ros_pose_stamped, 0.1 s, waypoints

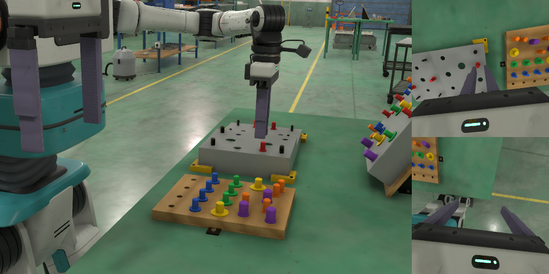R 289 -309 245, 0 0 -100, 0 -100 0, 128. L 461 241 108, 0 0 -100, 0 -100 0, 23. Base. Camera 618 -824 413, -25 92 -29, 96 27 3
right_pose: {position: {x: 0.2889, y: -0.3088, z: 0.2446}, orientation: {x: 1.000, y: 0.000, z: 0.000, w: 0.000}}
right_gripper: {position: 0.1280}
left_pose: {position: {x: 0.4611, y: 0.2405, z: 0.1081}, orientation: {x: 1.000, y: -0.001, z: 0.000, w: 0.002}}
left_gripper: {position: 0.0229}
base: {forward: 0.0000, left: 0.0000, turn_left: 0.000}

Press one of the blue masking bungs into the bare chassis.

right_pose: {position: {x: 0.2882, y: -0.3081, z: 0.2441}, orientation: {x: 1.000, y: 0.000, z: 0.000, w: 0.000}}
left_pose: {position: {x: 0.4335, y: 0.1911, z: 0.1181}, orientation: {x: 1.000, y: 0.002, z: 0.002, w: 0.000}}
base: {forward: 0.0000, left: 0.0000, turn_left: -0.001}
